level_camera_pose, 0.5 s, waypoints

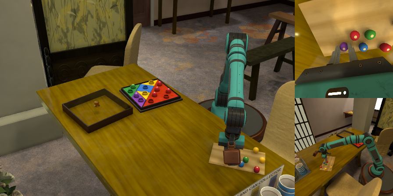R 379 1006 1144, 1 100 0, 96 -1 -28, 25. Base. Camera 1041, 0 51 86, 100 0 0
R595752536501600500596499472025 B500500500

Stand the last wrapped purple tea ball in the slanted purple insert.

R592741540501600500596499472023
